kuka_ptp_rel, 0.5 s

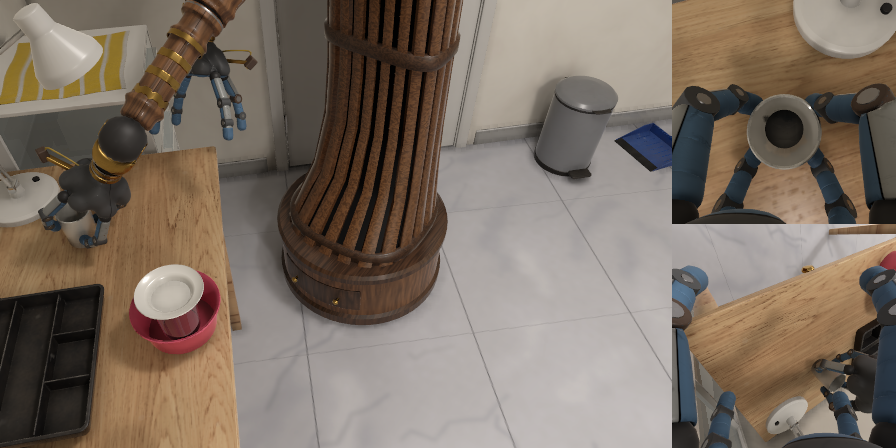R joints 95 36 -129 133 16 -79 61, 508 -136 149, 45 21 -87, 88 -27 39, 195, tips 0 -110 179, 109 0 179, 0 109 179, -109 0 179. L joints -49 64 103 44 -38 -52 49, 815 -219 58, 28 -52 -81, -36 -84 42, 65, tips 0 43 178, 43 -1 177, 0 -42 178, -42 1 178. Torso joints 476. Camera 1174 678 897, -57 -38 -73, -56 83 0

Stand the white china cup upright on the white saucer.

R: PTP_REL {A1 0.01, A2 0.00, A3 -0.04, A4 0.03, A5 -0.05, A6 -0.01, A7 0.03}
L: PTP_REL {A1 -5.49, A2 5.07, A3 1.58, A4 13.98, A5 -1.14, A6 -6.73, A7 -1.27}
L: GRIP(50.6)
